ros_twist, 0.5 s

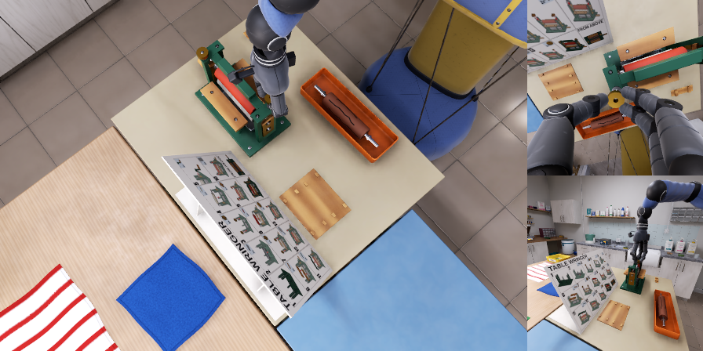R 752 -249 235, 0 1 -100, -54 -84 0, 19, tips 0 -23 176, 15 19 178, -15 18 178. Base. Camera 1065 19 1107, -18 -18 -97, -63 77 -3

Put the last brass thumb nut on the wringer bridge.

twist: {linear: {x: -0.002, y: -0.002, z: -0.017}, angular: {x: 0.00, y: 0.00, z: 0.01}}
gripper: {position: 0.004}
thumb: {thumb_x: 0.000, thumb_y: 0.000, thumb_z: 0.000}
index: {index_x: 0.000, index_y: 0.000, index_z: 0.000}
middle: {middle_x: 0.000, middle_y: 0.000, middle_z: 0.000}
cmd_vel: {linear: {x: 0.000, y: 0.000}, angular: {z: -0.002}}
